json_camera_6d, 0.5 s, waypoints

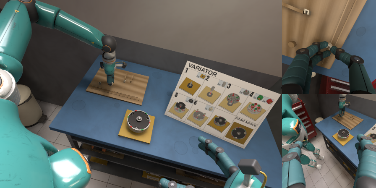R 107 156 361, -65 -21 73, 74 -39 55, 126, tips 0 -75 146, 12 74 147, -12 74 147. L -165 -65 845, -11 62 78, 8 79 -61, 1, tips 0 12 144, 12 -10 147, -12 -3 144. Base. Camera 687, 14 -65 -75
{"right": {"position": [0.107, 0.156, 0.361], "rotation": [-0.174, -0.897, -0.406, 0.741, -0.391, 0.547], "gripper": 0.126, "thumb": [0.000, -0.075, 0.146], "index": [0.012, 0.074, 0.147], "middle": [-0.012, 0.074, 0.147]}, "left": {"position": [-0.165, -0.065, 0.845], "rotation": [0.990, 0.001, 0.140, 0.085, 0.788, -0.609], "gripper": 0.001, "thumb": [0.000, 0.012, 0.144], "index": [0.012, -0.010, 0.147], "middle": [-0.012, -0.003, 0.144]}, "base": [0.000, 0.000, 0.000]}

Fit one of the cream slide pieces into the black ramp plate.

{"right": {"position": [0.107, 0.156, 0.361], "rotation": [-0.173, -0.898, -0.405, 0.741, -0.390, 0.547], "gripper": 0.126, "thumb": [0.000, -0.075, 0.146], "index": [0.012, 0.074, 0.147], "middle": [-0.012, 0.074, 0.147]}, "left": {"position": [-0.076, 0.004, 0.730], "rotation": [0.986, 0.165, 0.001, -0.128, 0.769, -0.626], "gripper": 0.001, "thumb": [0.000, 0.005, 0.142], "index": [0.012, -0.001, 0.143], "middle": [-0.012, -0.003, 0.144]}, "base": [0.000, 0.000, 0.000]}
